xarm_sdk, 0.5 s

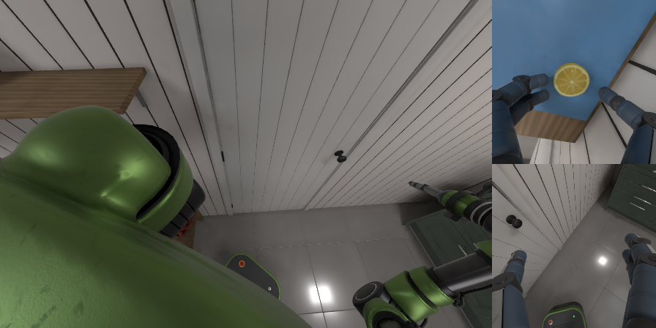R 626 -320 1332, 66 -11 -74, -17 -99 0, 126, tips 0 -75 146, 12 74 147, -12 74 147. L 84 843 946, 5 7 -100, 53 84 9, 62, tips 0 40 139, 12 -39 139, -12 -39 139. Base. Camera 90 45 1822, 46 35 -82, 60 -80 0
right.set_servo_cartesian([626.2, -320.0, 1332.0, -180.0, -42.0, -9.8])
right.set_gripper_position(850)
right.move_thumb(0.0, -74.9, 145.6)
right.move_index(11.5, 73.7, 146.7)
right.move_middle(-11.5, 73.7, 146.7)
left.set_servo_cartesian([84.2, 842.5, 945.8, 174.9, 0.1, 147.7])
left.set_gripper_position(417)
left.move_thumb(0.0, 40.1, 138.6)
left.move_index(11.5, -39.0, 139.3)
left.move_middle(-11.5, -38.8, 139.3)
base.move(0.0, 0.0, 0.0)

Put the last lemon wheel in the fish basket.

right.set_servo_cartesian([626.1, -318.9, 1332.3, -179.9, -42.1, -9.8])
right.move_thumb(0.0, -74.8, 145.6)
right.move_index(11.5, 73.6, 146.8)
right.move_middle(-11.5, 73.6, 146.8)
left.set_servo_cartesian([83.8, 841.6, 917.8, 174.9, 0.1, 147.7])
left.set_gripper_position(346)
left.move_thumb(0.0, 32.1, 131.1)
left.move_index(11.5, -30.4, 131.8)
left.move_middle(-11.5, -30.3, 131.8)
base.move(0.1, -0.1, 0.0)
